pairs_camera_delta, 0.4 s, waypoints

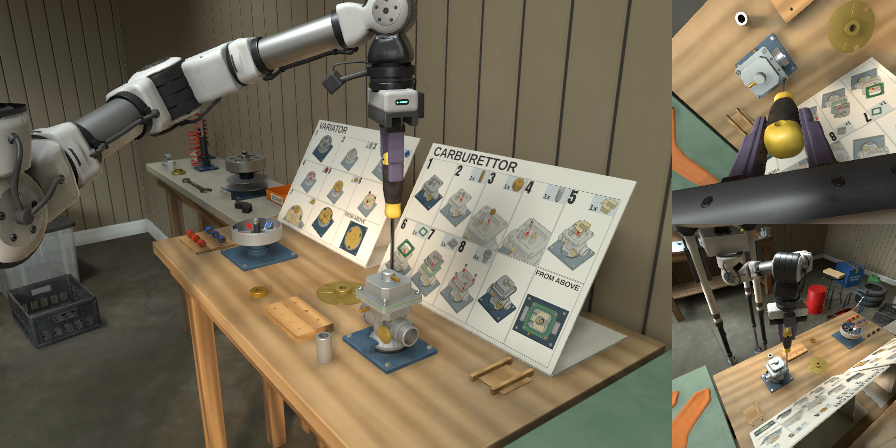R 84 -81 815, 4 95 32, -16 -31 94, 31. Base. Camera 462, -3 -95 -32

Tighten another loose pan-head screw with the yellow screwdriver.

position x=+0 y=-4 z=-1 rotation rx=-1.7 ry=-41.9 rz=-14.4 grip=-9 | base forward=+0 left=+0 turn_left=+0.0
